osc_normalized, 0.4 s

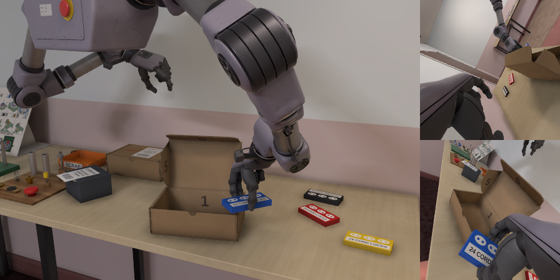R 182 -311 123, 0 -1 -100, 43 90 -1, 50, tips 15 16 124, 23 80 125, 5 80 125, -12 42 56, -28 40 51. L 332 127 335, 45 -18 -88, -5 97 -23, 41, tips 15 -8 118, 24 -84 120, 5 -44 74, -11 -40 66, -27 -38 59. Base. Camera -564 -856 533, 72 63 -27, 66 -75 -1

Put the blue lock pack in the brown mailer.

[-0.095, 0.389, -0.046, 0.011, -0.001, 0.115, 0.28, 0.000, 0.000, 0.000, 0.000, 0.000, 0.000, 0.000, 0.000, 0.000, 0.000, 0.000, 0.000, 0.000, 0.000, 0.000, 0.000, 0.000, 0.000, 0.000, 0.000, 0.000, 0.16, 0.000, 0.000, 0.000, 0.000, 0.000, 0.000, 0.000, 0.000, 0.000, 0.000, 0.000, 0.000, 0.000, 0.000, 0.000, 0.000, 0.000, 0.000]
